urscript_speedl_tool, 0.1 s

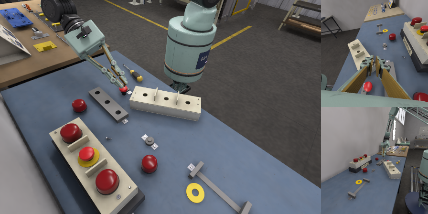R -131 423 518, 67 61 -42, -69 30 -66, 9. Base. Camera 569, 6 74 68, 100 -8 0

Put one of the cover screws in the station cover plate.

speedl(in_tool([-0.051, -0.105, 0.039, -0.28, 0.91, -0.39]), a=5)
rq_move(255)
set_base([0.000, 0.000, 0.00])
